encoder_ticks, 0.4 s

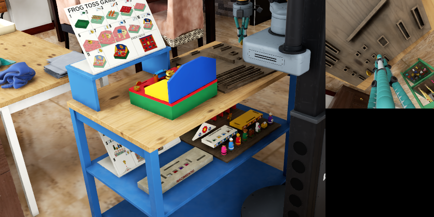R joints 48 -17 61 77 -13 49 -129, 553 -355 98, 1 -1 -100, 100 -9 1, 10. Torso joints 854. Base. Camera -753 1335 816, 68 -57 -46, -67 -74 -8
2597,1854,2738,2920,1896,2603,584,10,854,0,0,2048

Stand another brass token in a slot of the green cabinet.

2608,1711,2640,3114,1928,2501,724,0,854,0,0,2048
